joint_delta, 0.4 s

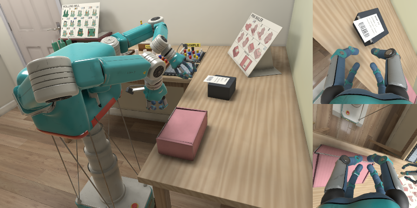R joints 116 53 -100 103 136 -58 -9, 415 -68 152, -14 38 -91, 42 86 29, 19, tips 0 -16 123, 16 0 123, 0 16 123, -16 0 123. L joints 79 76 -68 135 54 -83 -93, 477 274 126, 66 10 -74, 74 7 67, 42, tips 0 28 123, 27 0 123, 0 -28 123, -28 0 123. Torso joints 378. Base. Camera 695 -752 609, -32 79 -52, 94 31 -11

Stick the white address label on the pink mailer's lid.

R500500500500500500500501t500500500i500500501m500500500r500500500 L375574408574078611406501t500500501i500500500m500500500r500500500
